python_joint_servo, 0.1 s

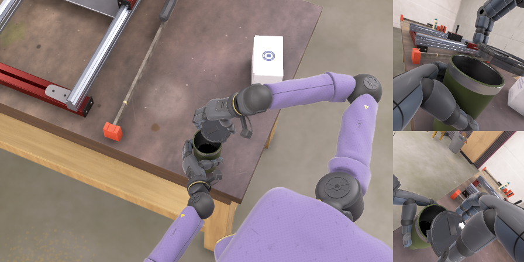R joints 74 78 -61 129 73 -67 32, 430 -309 200, 2 0 -100, 94 34 2, 78, tips 17 -12 104, 26 82 106, 7 82 106. L joints 64 -8 -91 81 4 -43 135, 431 -274 96, -4 -87 -50, -100 4 -1, 73, tips 16 5 106, 26 -84 107, 7 -84 107. Torso joints 408. Camera 29 376 1794, 24 -36 -90, -83 -56 0
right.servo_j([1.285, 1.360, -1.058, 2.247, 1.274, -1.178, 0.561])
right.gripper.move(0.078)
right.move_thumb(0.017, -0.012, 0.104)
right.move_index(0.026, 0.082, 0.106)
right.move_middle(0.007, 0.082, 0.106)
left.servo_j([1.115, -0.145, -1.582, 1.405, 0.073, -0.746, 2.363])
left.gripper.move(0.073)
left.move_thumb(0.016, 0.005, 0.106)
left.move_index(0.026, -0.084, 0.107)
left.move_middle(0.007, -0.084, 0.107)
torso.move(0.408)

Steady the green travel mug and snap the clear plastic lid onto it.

right.servo_j([1.285, 1.360, -1.058, 2.246, 1.276, -1.179, 0.560])
right.gripper.move(0.064)
right.move_thumb(0.017, -0.006, 0.106)
right.move_index(0.026, 0.079, 0.107)
right.move_middle(0.007, 0.079, 0.107)
left.servo_j([1.116, -0.146, -1.582, 1.404, 0.074, -0.745, 2.362])
left.gripper.move(0.058)
left.move_thumb(0.017, -0.012, 0.108)
left.move_index(0.026, -0.070, 0.107)
left.move_middle(0.007, -0.075, 0.108)
